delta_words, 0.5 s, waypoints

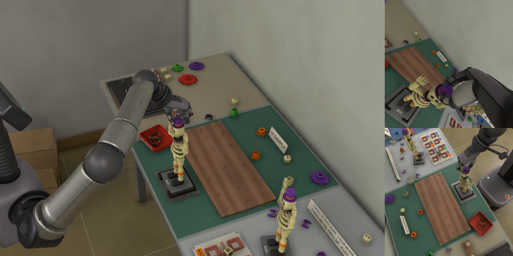R -35 977 1154, 0 100 0, 94 0 35, 16, tips 12 24 104, 21 52 105, 5 53 105, -8 36 47. Base. Camera 1245, 1 66 75, 100 -1 0

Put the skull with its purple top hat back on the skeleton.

R down 12 tipaway 0 close 15t502519494i498491497m500492497r500500500 B500501500
